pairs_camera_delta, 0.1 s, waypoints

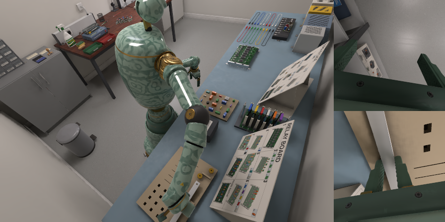R 73 414 734, 21 56 80, -76 -42 49, 21. L 243 -259 1457, 15 62 77, -42 -66 62, 110. Base. Camera 1697, -15 -62 -77

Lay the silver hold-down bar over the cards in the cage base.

R: position x=+8 y=-44 z=-31 rotation rx=-0.1 ry=-0.9 rz=-0.3 grip=-21 | L: position x=+0 y=+0 z=+0 | base forward=+0 left=+0 turn_left=-0.1
